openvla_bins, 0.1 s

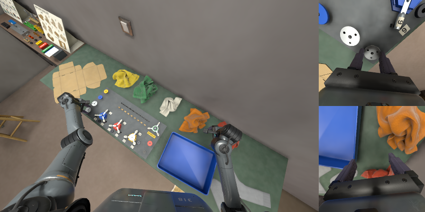R 339 205 698, 0 36 93, 7 -93 36, 94. L -600 29 881, 0 36 93, -7 93 -36, 45. Base. Camera 868, 0 -36 -93

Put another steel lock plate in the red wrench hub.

128 128 128 128 128 128 255 130 126 121 128 128 128 96 128 128 128
